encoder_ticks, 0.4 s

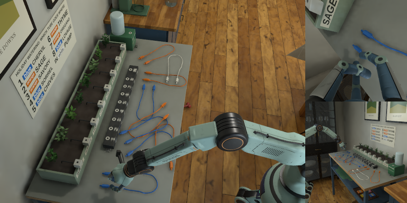R joints -29 52 71 -21 16 -158, 661 361 883, 53 23 -82, -75 -33 -58, 24, tips 0 26 109, 15 9 147, -15 9 147. Torso joints 275. Base. Camera 260 736 2072, 30 -56 -77, -88 -47 1
1723,2641,2851,1811,2230,246,24,0,26,109,15,9,147,-15,9,147,275,0,0,2048

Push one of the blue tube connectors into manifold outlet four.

1726,2651,2849,1811,2217,245,24,0,26,109,15,9,147,-15,9,147,275,0,0,2048
